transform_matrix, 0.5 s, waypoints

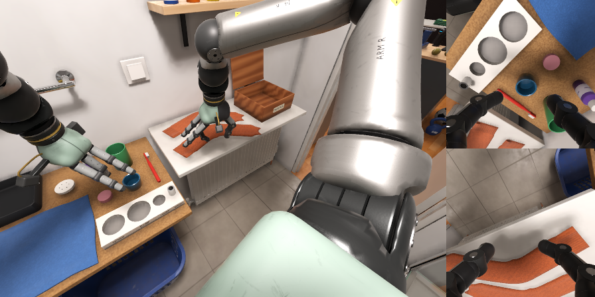R 462 -386 967, 9 -8 -99, 53 85 -2, 50, tips 0 -40 145, 23 103 129, 0 28 147, -23 103 129. L 557 -44 996, 8 -13 -99, 88 48 1, 50, tips 0 39 145, 23 -103 129, 0 -28 147, -23 -103 129. Base. Camera 112 -61 1366, 50 -52 -69, -72 -70 0
right matrix: -0.846 0.525 0.089 0.462 0.519 0.851 -0.083 -0.386 -0.120 -0.024 -0.993 0.967; gripper: 0.050; thumb: 0.000 -0.040 0.145; index: 0.023 0.103 0.129; middle: 0.000 0.028 0.147; ring: -0.023 0.103 0.129
left matrix: -0.474 0.876 0.085 0.557 0.866 0.481 -0.135 -0.044 -0.159 0.010 -0.987 0.996; gripper: 0.050; thumb: 0.000 0.039 0.145; index: 0.023 -0.103 0.129; middle: 0.000 -0.028 0.147; ring: -0.023 -0.103 0.129
base: 0.000 0.000 0.000

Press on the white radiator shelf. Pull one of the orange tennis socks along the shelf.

right matrix: -0.732 0.672 0.113 0.459 0.662 0.740 -0.120 -0.342 -0.164 -0.013 -0.986 0.956; gripper: 0.038; thumb: 0.000 -0.030 0.145; index: 0.023 0.102 0.129; middle: 0.000 0.026 0.146; ring: -0.023 0.102 0.129
left matrix: -0.930 0.306 0.205 0.555 0.300 0.952 -0.061 -0.039 -0.214 0.005 -0.977 0.967; gripper: 0.038; thumb: 0.000 0.030 0.145; index: 0.023 -0.103 0.128; middle: 0.000 -0.026 0.146; ring: -0.023 -0.103 0.128
